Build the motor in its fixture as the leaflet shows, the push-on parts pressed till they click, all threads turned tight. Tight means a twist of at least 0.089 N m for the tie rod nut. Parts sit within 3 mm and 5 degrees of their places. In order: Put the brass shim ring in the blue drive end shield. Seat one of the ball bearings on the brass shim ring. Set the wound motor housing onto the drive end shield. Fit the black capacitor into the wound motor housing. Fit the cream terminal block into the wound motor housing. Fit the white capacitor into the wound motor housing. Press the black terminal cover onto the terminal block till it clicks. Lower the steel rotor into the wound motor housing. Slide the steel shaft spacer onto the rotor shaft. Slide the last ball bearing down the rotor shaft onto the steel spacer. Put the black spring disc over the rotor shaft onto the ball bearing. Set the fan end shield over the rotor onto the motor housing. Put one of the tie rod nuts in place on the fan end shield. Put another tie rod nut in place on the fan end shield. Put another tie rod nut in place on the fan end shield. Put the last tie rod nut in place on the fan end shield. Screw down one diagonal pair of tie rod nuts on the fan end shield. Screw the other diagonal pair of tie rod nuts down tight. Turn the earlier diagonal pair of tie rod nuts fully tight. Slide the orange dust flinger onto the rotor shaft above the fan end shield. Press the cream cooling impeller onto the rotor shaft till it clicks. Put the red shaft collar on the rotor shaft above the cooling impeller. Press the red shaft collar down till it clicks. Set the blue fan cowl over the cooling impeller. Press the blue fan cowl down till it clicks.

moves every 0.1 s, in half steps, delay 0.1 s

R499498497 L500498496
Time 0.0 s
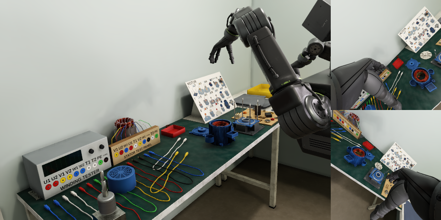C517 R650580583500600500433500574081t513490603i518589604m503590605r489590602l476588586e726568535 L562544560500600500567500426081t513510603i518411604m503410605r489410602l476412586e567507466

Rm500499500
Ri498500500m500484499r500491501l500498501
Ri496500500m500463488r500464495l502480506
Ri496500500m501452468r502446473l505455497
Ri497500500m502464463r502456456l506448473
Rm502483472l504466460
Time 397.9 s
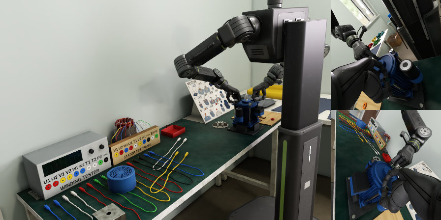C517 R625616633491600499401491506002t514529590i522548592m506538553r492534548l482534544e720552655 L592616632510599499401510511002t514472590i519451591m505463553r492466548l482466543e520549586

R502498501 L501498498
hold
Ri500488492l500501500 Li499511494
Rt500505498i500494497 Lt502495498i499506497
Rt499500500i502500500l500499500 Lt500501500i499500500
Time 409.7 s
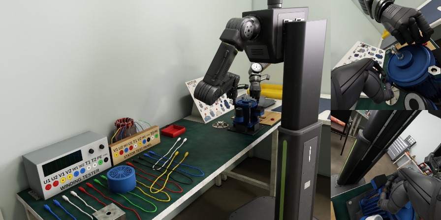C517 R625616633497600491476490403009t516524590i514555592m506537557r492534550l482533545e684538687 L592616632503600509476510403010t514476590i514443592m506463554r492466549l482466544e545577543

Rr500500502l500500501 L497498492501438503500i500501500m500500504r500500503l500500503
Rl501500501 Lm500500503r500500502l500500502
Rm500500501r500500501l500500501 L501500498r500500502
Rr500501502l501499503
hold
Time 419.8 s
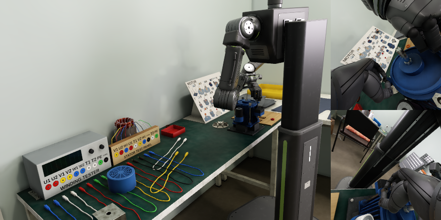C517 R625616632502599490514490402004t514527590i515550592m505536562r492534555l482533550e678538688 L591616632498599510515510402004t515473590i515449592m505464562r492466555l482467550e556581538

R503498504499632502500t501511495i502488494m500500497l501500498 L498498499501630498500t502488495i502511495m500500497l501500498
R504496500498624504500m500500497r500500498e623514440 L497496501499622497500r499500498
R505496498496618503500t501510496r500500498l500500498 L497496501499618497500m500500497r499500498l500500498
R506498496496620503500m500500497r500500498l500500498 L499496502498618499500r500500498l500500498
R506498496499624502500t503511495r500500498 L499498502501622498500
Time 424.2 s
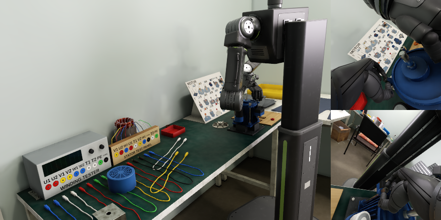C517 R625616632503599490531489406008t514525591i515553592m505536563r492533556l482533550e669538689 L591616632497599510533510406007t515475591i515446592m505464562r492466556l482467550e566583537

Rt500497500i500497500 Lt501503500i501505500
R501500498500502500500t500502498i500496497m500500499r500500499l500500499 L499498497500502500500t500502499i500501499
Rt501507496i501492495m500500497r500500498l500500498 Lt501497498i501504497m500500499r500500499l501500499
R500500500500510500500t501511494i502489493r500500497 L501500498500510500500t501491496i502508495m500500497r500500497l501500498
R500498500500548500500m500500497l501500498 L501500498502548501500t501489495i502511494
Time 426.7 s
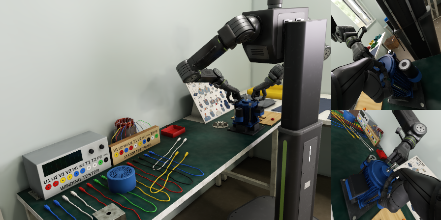C517 R625616633490599502403490520003t516528590i518549593m505537553r491536547l482535543e720553654 L592616632511599498402511519002t516472590i518451592m505463553r492465547l482465543e523556583

Rt500499500i500501500 Lt500501500i502499500r500501500
R503500499500496500500t500498500i500502500 Lt500502500i502499500
R501500498500474500500t500497500i500502499 L501500498500474500500t500503500i501498500
R499500497500436500500t500496500i500503499 L499500497500438500500t499504500i500496499m500500501r500500501l500500501
R499500497502404501500t500498500i500503499 L497500496500406500500t500502500i500495499
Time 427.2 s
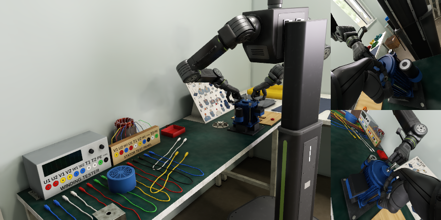C517 R626616634490599501402490518005t516527591i518552593m505537553r492535547l482535543e720552655 L592616632511599498402511517005t516473590i519449593m505463553r492465547l482465543e523556582

R497498496502390501500t500499500i500503500 L495500496502388501500m500500502
R496496498499384502500i500502500 L497498496503384499500r500500501l500501501
R496496500499384502500e381426625 L500498496503382499500
R498496504500384500500i499500500m500499504r499500503l500499501 L502498496504382497500i499499501
R499498506500382500500t499500500i498500500m500500505r499499503l500498505e367448586 L499498497503380499500
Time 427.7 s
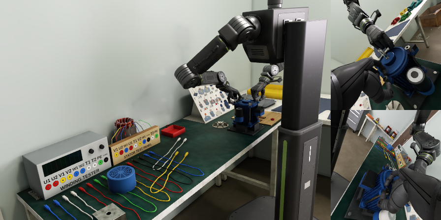C517 R625616632491599494418489443010t516524590i518556592m505537553r492535547l482535543e707541676 L591616632508600505418509443009t516476590i519445591m505463555r492465549l481466544e521560563

R501498503501380498500t499500500m500500505 L497498496503380499500i499499501
R500494496498380499500i498500499m500500505r500500503l500499503 L497498496502378501500i500499501
R499494493496380498500m500499504r500500503l501500501e376504526 L498498495504376502500t499500500i498500500m500501503r500501502l501501502
R499496493496380498500m500500503r500500503l501500501 L498498495503376504500i498501499m500500505r500501504e682572442
R500496496498404499500m500500502r500500503 L496498494501402503500i498501499m500501506r500500503l501501503e662552461
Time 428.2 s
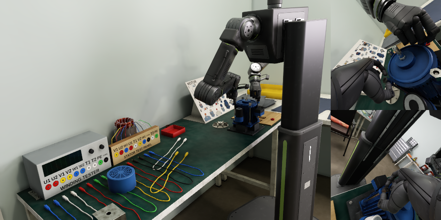C517 R625616633498600490489490401010t515524591i515555592m505537560r492534552l482533547e681535688 L591616632502599510490510401010t516476590i518444592m505463555r492465549l482466545e544577543

R499498497498440499500i500499500l500500501 L496498494499440502500i498501499r500500503l500501502
Rr500500502l500500501 L498500495m500500503r500500503l500501502
Rl500500501 Lr500500502
Rl500500501 Lr500500502l500500501
Rl500500501 Ll500500501
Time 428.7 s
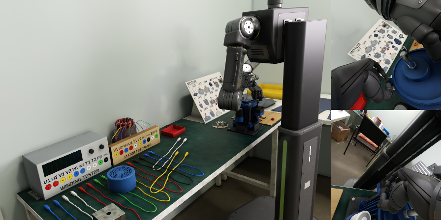C517 R625616633503599489531489406009t515524591i515555591m505537562r492534555l482533549e667536689 L591616632497599510532510406009t515476590i515445591m505463562r492466554l482468548e565583538

R502498496t500503500i500497500 Lt499497500i500503500
Rt500505500i500495500 Lt499496500i500504500l500500501
R502498496502502501500 Lt500496500i501504500
Ri501495500 Li500505500
Rt500497500i500497500 L501500498500502500500t500503500i500505500
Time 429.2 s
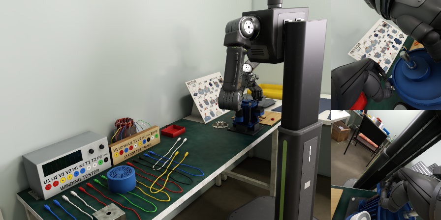C517 R625616632503599490531489406004t515527591i515551592m505537562r492534555l482533550e667536689 L591616632497599510533510406005t514473590i515448591m505463562r492466555l482468550e565583538

R499500497500502500500t500502498i500496498r500500499 Li500503500
Rt501507495i501493495m500500497r500500497l501500498 Lt501498498i501503498r500500499
R501500498500502500500t501512494i502490494 L499500497502502501500t501492496i501507495m500500497r500500497l501499498
R501498498500512500500t501510495 L499500497502514501500t501488495i502510494
R501498498500552500500t501511495i502489494m500500497r500500498l500500498 L501498498500552500500t501490496
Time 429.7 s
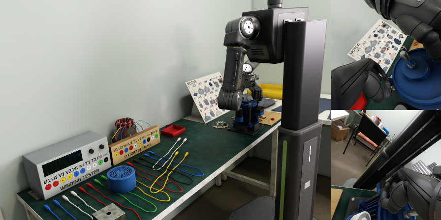C517 R625616632503599490530489405003t515527590i515549591m505537559r492534553l482533548e668536689 L591616632497599510531511406003t515473589i515451591m505463560r492466554l482467549e565583538

R500500500500596500500t501512495r500500498e600494491 L502498501500596500500t501489496i502511495m500500497r500500498l501500498
R501500503500626500500i502489494m500500497r500500498l500500498 L502500501500626500500i502511494r500500498
R503500504500636500500m500500497r500500498l500501498 L502500501500636500500m500500497r500500498l500500498
R504500502497632501500 L500500500500632500500t503489495m500500497r500500498l500500498
R503498499496626503500m500500498r500500498l500501498e632528435 L500498500498624499500
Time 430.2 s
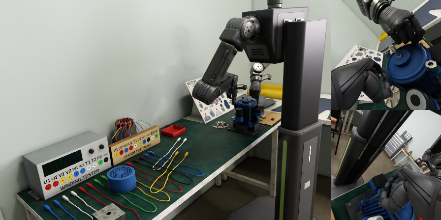C517 R625616633497600491468491406003t515528590i515549591m505537556r492533551l482533546e687534687 L591616632503599510468510406003t513472590i515451592m505463557r492466551l483467546e539574545

R503498499496620503500 L499498502499618497500m500500498r500500498l500500498
R505498498497618501500 L499498502499616497500
R506500501500620500500i502488493m500501499r500501499l500501499 L500498500501618498500
R506500501502626501500 L500498500501624498500m500499499r500499499l500499499
R505498503503622504500 L501496498499618497500
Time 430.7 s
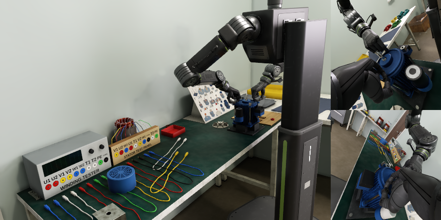C517 R625616633492600496404491473003t513528590i518549592m505537554r492534548l482535543e712544670 L592616632509600503404509473003t515472590i515451592m505463554r492466549l482467544e520558569

R505496503503586504500 L501496498499584497500
R503496504503548504500t504510495m500500499r499501499 L501496498
Lr499499499l500499499
Rt504510495i497487491
hold
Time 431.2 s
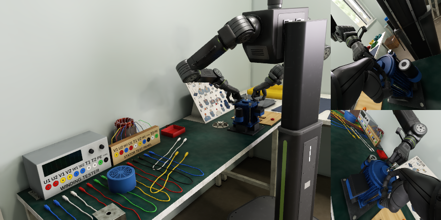C517 R626616633490599502403490520002t514529590i521549593m505538552r491535547l482535543e720553654 L592616632510599498402510518003t515472590i515451592m505462553r492465548l482465543e523555583

Rt503509495r500501500 Lt501490495i502511494
Rt500504498i500494497 Lt501496498i501505498
R502498501500498500500t498500500i503500500r500499500 Lt500501500i501500500
Rt498499500i503501500r500499500 L501498498500498500500i500499500
R503498499500496500500t498498500i502501500 L501498498500496500500t500502500i500498500
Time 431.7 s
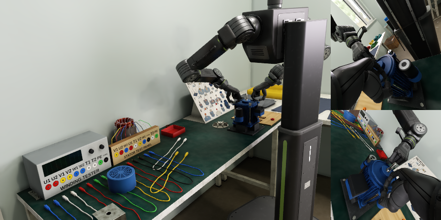C517 R625616633490599502403490520003t515528591i519551593m505538552r491535547l482535543e720553654 L592616632510599498402510518004t515472590i515450592m505462553r491464547l482465543e523555583

R501500498500466500500t499497500i501501500 L498500499500466500500t500503500i499498499
R500502496500424500500t500496500i500504499m500500502r500500501l500499501 L496500498500424500500t500504500i500497499
R497500496500392500500i498504499m500499503 L497500496502394501500t500502500
R496498498499384502500i498504499r500500502 L497498496503384499500i500498500
R496496500499384502500l500500501e399428624 L500498496504384497500
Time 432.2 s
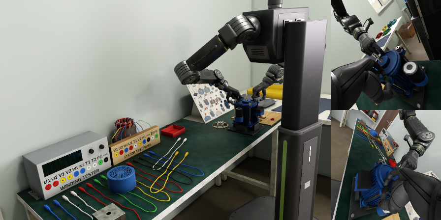C517 R626616633491600498403490476009t514524591i519555592m505537555r491535548l481535544e717547663 L591616632508600502403509476009t515476590i515446591m505462553r491464547l482465543e520556575

R496496503499384502500i499500500m500500502 L502498496504382497500i499499501
R497498505502380501500i498499500m500500504r500499503l500500501 L503498495504380497500
R500498504500374500500m500500505r500498503l501498503 L500498496503372499500
R500496500500366500500i498499500m500500504 L497498496503362499500i500499500m500501503r500500501l500502502
R501494494498358499500i498499500m500500503r500500502l501500502 L495498496502356501500m500500505r500501505l500502504
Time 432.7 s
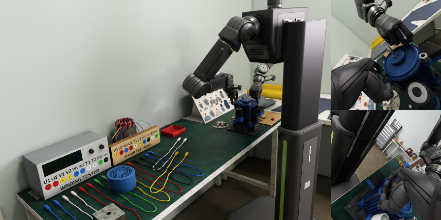C517 R625616633495600492456491411010t514524591i517556592m505536559r491533552l482533546e693534685 L592616632505600508456510411009t515476590i514445592m505462553r491464547l482465543e529568552

R499494493498358499500m500500502r500500502l500500501 L496496494504356502500m500500505l500501503
R498494495496392498500l500500501 L496496494503390504500m500500505l501500502e669556456
R499496497498438499500r500500502l500500501 L496498494501434503500r500500502l501500501
Rl500500501 L498500495m500501503r500500502l500500501
Rl500500501 Ll500500501
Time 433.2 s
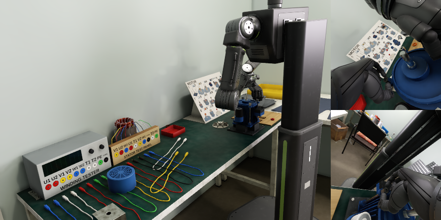C517 R625616632502599490530489405010t514524591i515555592m505536562r492533554l482533548e669535689 L591616632497599510531510406010t515476590i514445592m505463560r491466552l482467546e562583539

Rr500501501l500500501 Lr500500502l500500501
Lm500500501l500500501
Rt500504500i500495500l501500501 Lt500496500i501505500r500501502l501501503
R499500497t500505500 Le509502495
R499500497500502500500i500494500 L501498498500502500500i501505500e515502492
Rt500499500i501494500 L501498498t500498500i500505499e518502491
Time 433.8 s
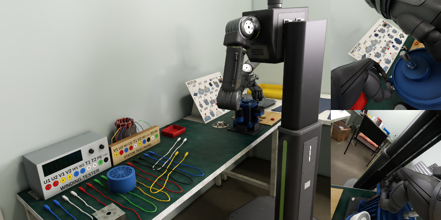C517 R625616632503599490531489406007t514525591i515553592m505536562r492534556l482533550e667536689 L590616632497599510533510406007t515474590i515447592m505464562r491466555l482467549e564583538

Rt500498499i500498499 Lt500502500i500501499e515500492
R501500498500502500500t501503497i501495496m500500499r500500498l500500499 L501500498500502500500t500497498i500505497m500500499r500500499l500499499
R500500500501520498500t501509495i502492494m500500497l500500498 L501500498500520500500t501492496i502509495m500500497r500500497l500500498
R500500500501562498500t501511495i502489493r500500497e563494499 L500500500500562500500t501490495i502511494
R501498503500602500500m500500497l501500498 L502498501502604501500m500500497l501500498
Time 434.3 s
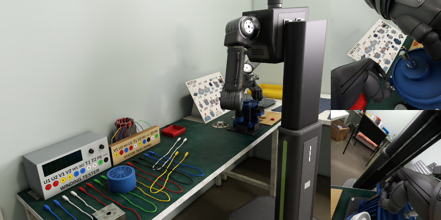C517 R625616632503599490528489405003t515527589i515549591m505537561r492534554l482533549e668536689 L591616632497599510530510405003t515472590i515451591m505464561r491467555l482467549e566583537

R501500503500628500500t501511496i502488494m500500497r500500498l501500498 L502498501500630500500t502489495i503512494m500500497r500500498l501499498
R503500504500636500500r500500498 L502498501500636500500r500500498
R504498502499632502500m500500497r500500498l500500498 L500498500500630500500m500500497r500500498l500500498
R503498499496624503500e632532431 L500498500499622497500r500500498l500500498
R503498499496618503500m500500498r500500498l500500498 L500498500499616497500
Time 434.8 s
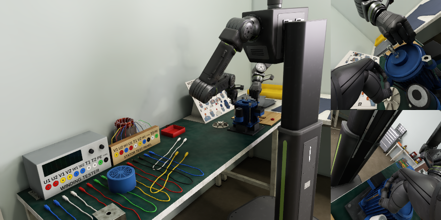C517 R625616633496600493447492416003t515528590i515549592m505537556r492534551l483533546e692534686 L591616632504599509447510416003t513472590i515451592m506463557r492467551l483467546e533571549

R504498500496616503500 L500498500499614497500m500500498r500500498l500500498
R506500501500618500500t502511495m500501498r500500498l500501498 L500498500501616498500
R506500501502626501500 L501498498500624500500
R507498504504616502500 L501498498501614498500m500499499r500499499l500499499
R505498503503582504500i503488492r500501499l500501499 L501496498499578497500
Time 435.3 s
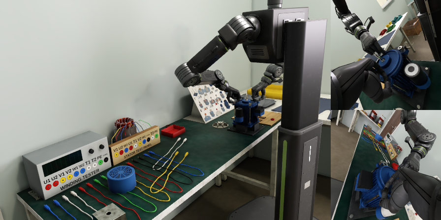C517 R625616633491600497402491484003t513528590i515549592m505537553r492534549l482534544e716547664 L592616632509600502402509484002t515472590i515451592m506463554r492467549l482467544e521557573

L501496498499540497500
hold
Lr500499499l500499499
Rr500501499
Rt501508496i503489493 Lt501491495i502510494l500499500
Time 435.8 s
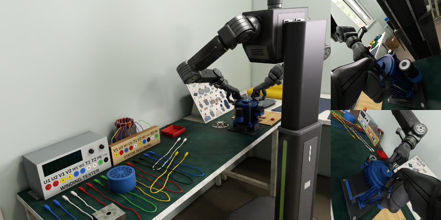C517 R625616633489599501403489520003t515528590i515549593m505538553r492534548l482535543e720553654 L592616632511599498402511518003t515472590i515451592m506462553r492466548l482466543e523557582

Rt500503498i501495497 L499498497t501496498i501505498l500500501
Rt500499500i499500500r500499501 Lt500501500i500499500r500501501
R503498499i496502500 L499498497500498500500l500501500
R503498499501496498500t500497500i498502500 L499500497500494500500t500502500i500498500
R500500500500466500500t500497500i499502499 L499500497500466500500t500503500i500498499
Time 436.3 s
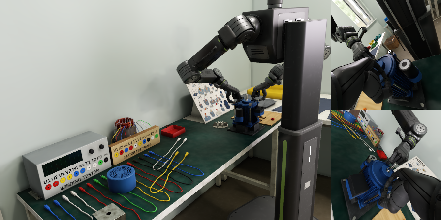C517 R625616633489599501403489520004t515527590i515551593m505538553r492534548l482535543e720553654 L592616632511599498402511518004t515473590i515449593m506462553r492466548l481465543e523556582

R499500497500426500500t500496500i499503499 L499500497500430500500t500504500i500497499
R497500496500396500500t500498500 L499500497500404500500t500502500i500497499
R496498498499386502500i499503500e427434618 L497498496500392500500i499497500m500501503r500500502l501500501
R496496500499384502500 L497498496503388499500
R496496503499384502500 L500498496503386499500i499498501
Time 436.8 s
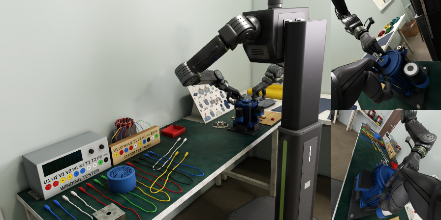C517 R625616632491600496405490470010t515524590i514555592m505538553r492534548l482535543e714545668 L591616632509600502405509471009t515476590i515446591m506463554r492466549l481466543e521558570

R498498504502382501500m500500501l500500501 L502498496504386497500l500500501
R500498504502380501500m500499503r500500502l500499502e365454576 L500498496503384499500
R500496500500378500500m500499504l500499503 L499498497503380499500m500500501r500500501l500500501
R500494496498374499500i500499500m500500505r500501504 L497498496504378502500i500501499m500500503r500500502l501502502
R499496493498374499500i500499499m500500505r500500503l500500503 L496498494504378502500m500500505l501502503
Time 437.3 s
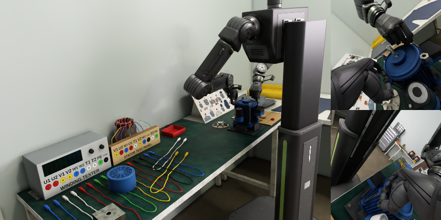C517 R625616633496600492461491409010t515524590i514556592m505537556r492534550l482534544e688534687 L591616632505600508456510411010t515476590i514444592m506464556r492466550l482466545e533570549

R499496493498374499500m500500504r500500503e362508513 L496498494502378501500r500500502
R500498496498400499500t500500501m500500503l500500502 L497498492501402503500m500500503r500500502e662548459
R499498497498438499500r500500503l501499503 L499498493501438503500l500500501
Lr500500502l500500501
Rm500500501 Lm500500501l500500501
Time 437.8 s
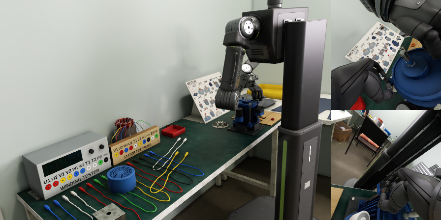C517 R625616632503599490536489407010t515524591i514555591m505537561r492534554l482534548e665535690 L590616632498599510529511405009t515476590i514445591m506464561r492466553l483468548e564583537

Lr500500502l500500501
hold
L500500500t500497500i501503500l500499501
Lt500496500i501505500
L500500500500502500500t500496500
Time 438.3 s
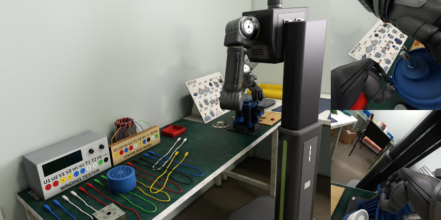C517 R625616632504599490540489409010t515524591i514555591m506537562r492534555l482533550e664535689 L590616632496599510533511406007t515475590i515446591m506464562r492466556l482468549e566583537

Lt500497500i500505500
L501500498500512500500t500503500i500505500
L500500500500552500500t500502500i500501500
L502500501500596500500t500496497i501504497m500500499r500500499
L502500501500628500500t501491496i502508495m500500497r500500497l500500498
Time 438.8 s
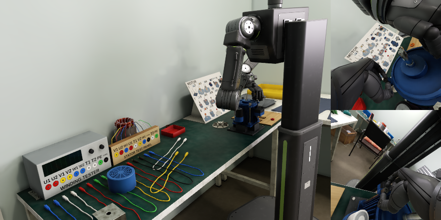C517 R625616632504599490540489409010t515524591i514555591m506537562r492534555l482533550e664535689 L591616632498599511517511402005t515475591i515450592m506464562r492466556l482467550e563582537

L500500500498640499500t501489495i502510494
L498498499498642499500m500500497l501500498
L497496501499640497500t502488495i502511495m500500497r500500498l501500498
L497496501499640497500r500500498
L496496503499640497500m500500497r500500498l500500498
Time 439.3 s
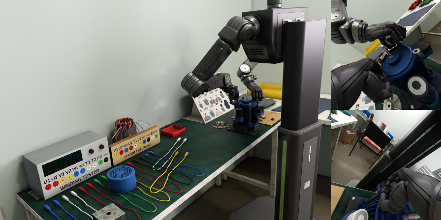C517 R625616632504599490539489409010t515524591i514555591m506537562r492534555l482533550e664535689 L592616632507600507426509434003t514473590i516452591m506464558r492466552l483467547e528567554

L497496501499640497500r500500498l500500498
L499496502499632497500
L500496500500594496500i502511493m500500498r499500498l500500498
L500496500
hold
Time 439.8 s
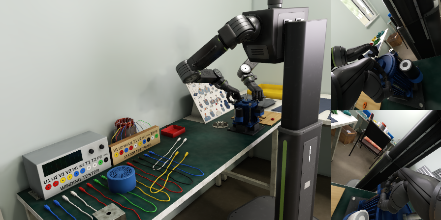C517 R625616632504599490540489409010t515524591i514555591m506537562r492534555l482533550e664535689 L592616632510600499401510510002t516472591i516451592m506464555r492466550l482467545e522556581

Lm500499499r500499499l500499499
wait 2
Lt500493497i501507496
Lt500499499i500501499
L500496500500498500500t500501500i500499500m500501500r500501500l500501500
L500498500500490500500t500502500i500499500
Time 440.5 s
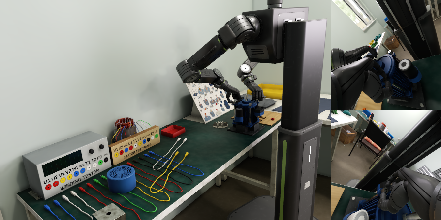C517 R625616632504599490539489409010t515524591i514555591m506537562r492534555l482533550e664535689 L592616632510599498402511518003t515472591i515451592m506463553r492465548l482466543e523556583

L498500499500452500500t500503500i500498500
L496502498501408503500t500503500i500498499
L497500496502376501500t500503500i500496500
L498498495503364499500e505536376
L502498496504360497500t500501500i499496501
